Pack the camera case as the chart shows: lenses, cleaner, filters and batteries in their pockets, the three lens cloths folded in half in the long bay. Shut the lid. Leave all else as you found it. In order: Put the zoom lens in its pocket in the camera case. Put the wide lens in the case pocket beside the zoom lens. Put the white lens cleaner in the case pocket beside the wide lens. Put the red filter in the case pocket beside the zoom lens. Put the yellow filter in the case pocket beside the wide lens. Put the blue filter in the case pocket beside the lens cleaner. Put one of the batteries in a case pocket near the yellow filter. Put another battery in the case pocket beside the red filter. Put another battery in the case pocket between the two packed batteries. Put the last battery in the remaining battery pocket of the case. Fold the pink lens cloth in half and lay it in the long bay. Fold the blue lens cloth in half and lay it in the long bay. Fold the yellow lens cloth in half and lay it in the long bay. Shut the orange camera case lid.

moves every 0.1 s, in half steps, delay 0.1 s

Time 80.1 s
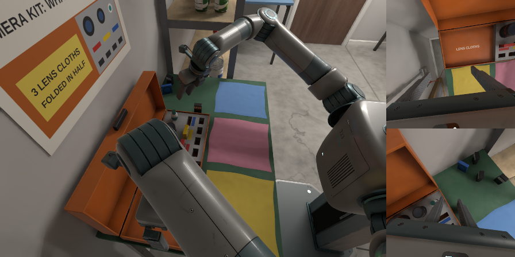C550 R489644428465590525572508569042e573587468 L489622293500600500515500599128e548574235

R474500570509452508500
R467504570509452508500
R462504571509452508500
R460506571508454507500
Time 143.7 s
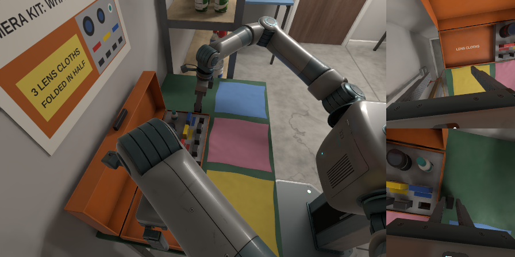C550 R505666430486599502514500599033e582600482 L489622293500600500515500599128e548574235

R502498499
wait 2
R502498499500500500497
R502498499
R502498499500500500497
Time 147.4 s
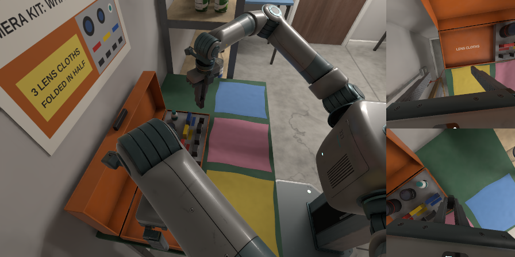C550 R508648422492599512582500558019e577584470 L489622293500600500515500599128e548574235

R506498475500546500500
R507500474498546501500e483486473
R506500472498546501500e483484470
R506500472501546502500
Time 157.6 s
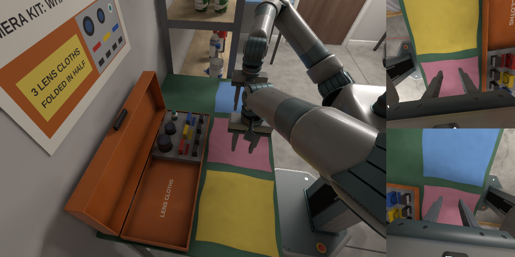C550 R554653412499600492599500484050e589577494 L545653359501600507401500516050e561552279

R503560497507500499500 L503562497496500501500
R503562497507500499500 L502562499e475514536
R504558499 L503558500496500501500
R504548499e479514486 L504550499
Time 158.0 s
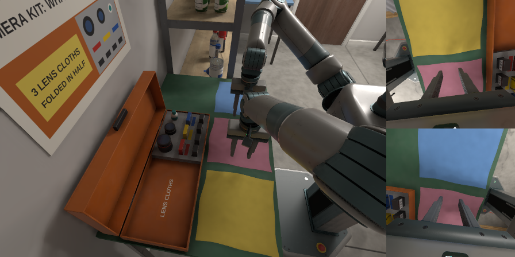C550 R554662411499600496599500484050e584580492 L545662359500600504401500516050e557553283

R504540499503500500500e484514493 L504542499
R503532497e486512496 L502532499
R502524499e488514497 L500524497
R502516499e492510499 L502518499
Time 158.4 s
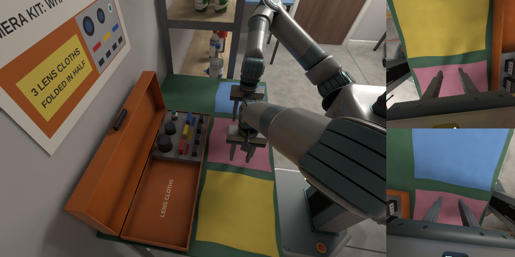C550 R554670412500600497599500484050e581582491 L546670359500600503401500516050e555555287

R502510499e494508502 L502512499
R502506499e496506501
Re497502500
hold
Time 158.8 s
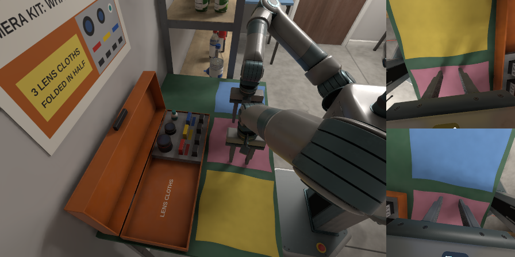C550 R554672411500600498599500484050e580583491 L545672359500600503401500516050e554556288

hold
hold
L503500500
R502502499 L503502500
R502504499 L502504499
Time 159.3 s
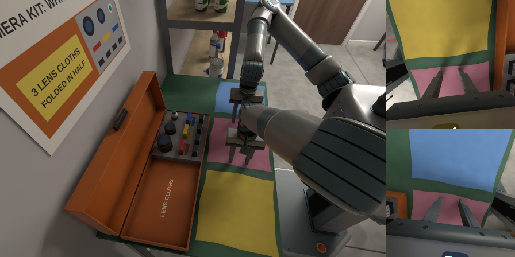C550 R554672411500600498599500484050e580583491 L546672359500600503401500516050e554556288

R502506499 L502504499
R502504499 L502504499
R502504499 L502504499
R502506499 L502506499
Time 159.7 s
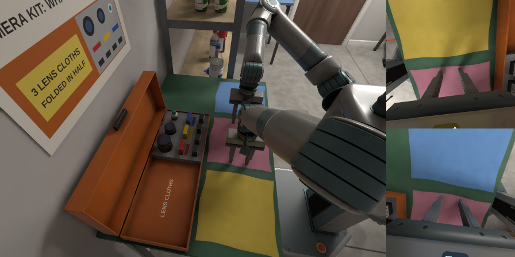C550 R554673411500600498599500484050e580583491 L546673359500600503401500516050e553556289

L502506499
L500508500
R502504499
L502506499
hold
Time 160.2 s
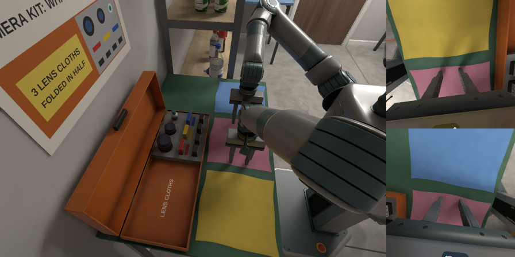C550 R554673411499600498599500484050e580583491 L546673359500600502401500516050e553556289

L502504499
hold
hold
R502502499500500500492 L502504499500500500493
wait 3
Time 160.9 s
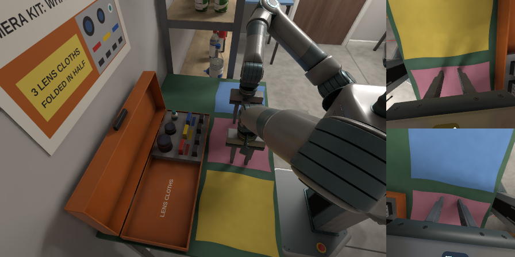C550 R554673411500600498599500484043e580583490 L546673359500600502401500516043e553556289

R502504499498500501496 L500504500503500500495
hold
R502498499500500500500 L502498499500500500500
hold
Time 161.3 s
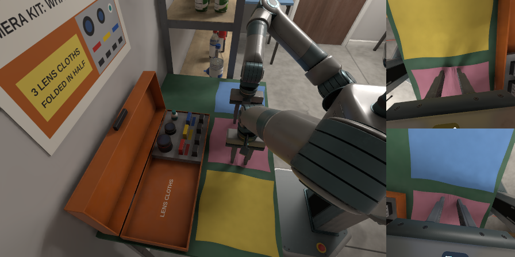C550 R554673411499600498599500484039e580583491 L546673359500600503401500516039e553556289

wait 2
L502500499
hold
R502502499 L502502499
R502504499 L502504499
R502506499
L502506499
hold
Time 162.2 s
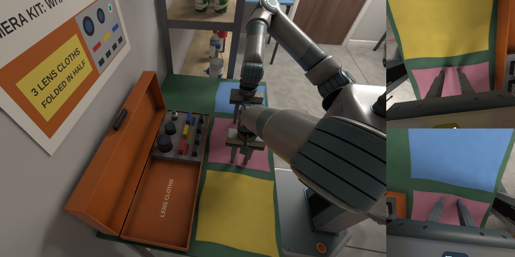C550 R554673411499600498599500484039e580583490 L546673359500600502401500516039e553556289

R502506499500500500493 L502506499500500500493
L502504499
R500506500500500500493 L500504500500500500493
R500504500
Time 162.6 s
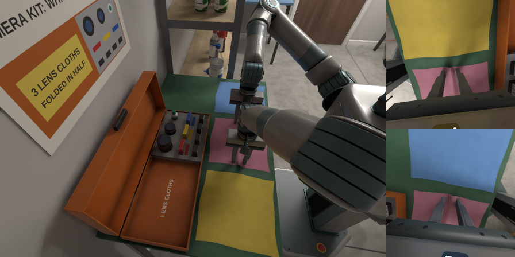C550 R555673411499600498599500484027e579583490 L546673359500600502401500516026e553556289

R500504500500500500493 L500506500500500500493
hold
R502504499500500500493 L502504499500500500493
hold
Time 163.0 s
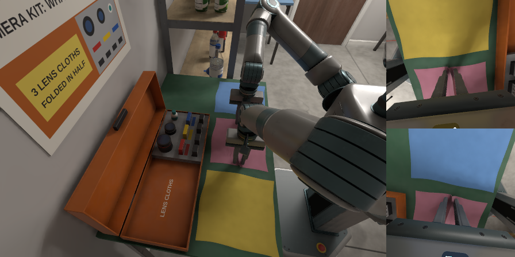C550 R554673411500600498599500484014e579583490 L546673359500600502401500515014e553556290

R502504499500500500495 L502504499502500499495
hold
R502504499500500500497 L502504499501500502497
hold
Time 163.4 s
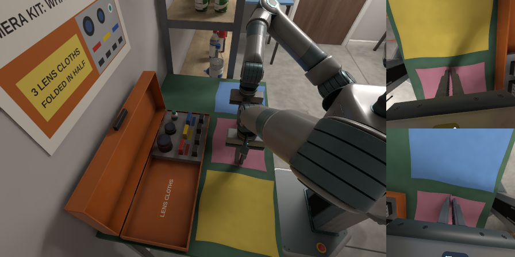C550 R554673411500600498599500484003e579583490 L546673359501600502401500515003e553557289

R500504500498500501497 L502506499500500500497
hold
L502504499
R500504500500500500504 L502504499500500500504
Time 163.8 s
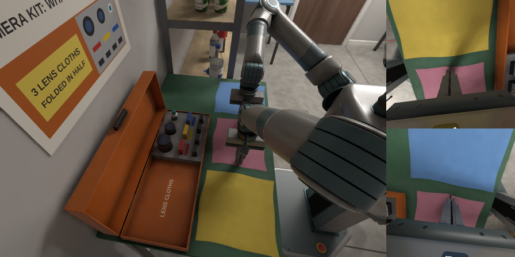C550 R555673411499600498599500484002e579583490 L546673359500600502401500515002e553556289

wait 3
L502506499
hold
hold
L502504499
R500506500
hold
R500504500
L502506499
hold
hold
L502504499
hold
hold
R500502500 L502500499
R500496500 L502496499
R500488500 L502488499
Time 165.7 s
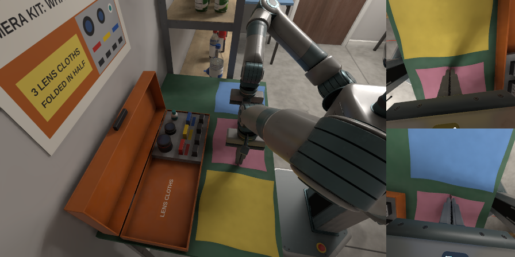C550 R555673411500600498599500484002e579583490 L546673359500600502401500515002e553556290

R500476500 L502476499
R502464499 L502464499
R502458499 L503458497
R502454499 L502454499
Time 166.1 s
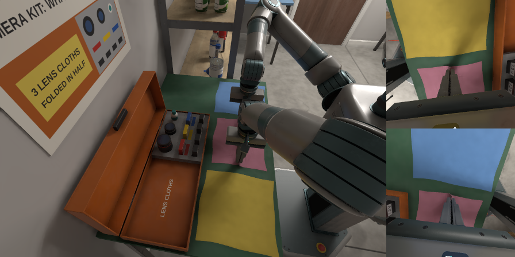C550 R554670411499600498599500484002e581582491 L546670359500600502401500515002e554556288

R502454499 L502454499
R500452500 L502452499502500499500
R502452499e514478499 L502452499e516488482
R500452500e516478497 L502452499
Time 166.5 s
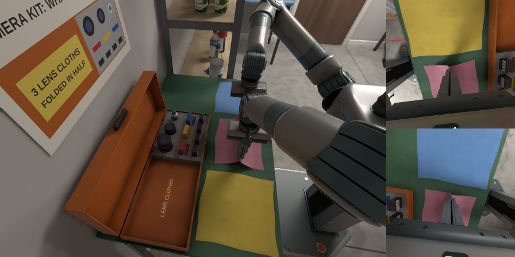C550 R554663411499600498599500484002e583579491 L546663359500600502401500515002e557554285

R502452499e516478497 L503452500
R502452499e514480499 L502452499
R502452499 L502452499
R502452499 L502452499
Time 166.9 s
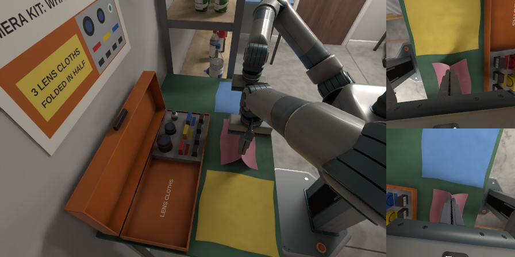C550 R554655411499600498599500484002e586576490 L546655359501600503401500515002e560552282

R502452499 L503452500
R502452499 L502452499
R502452499 L503452497
R502452499 L503452497
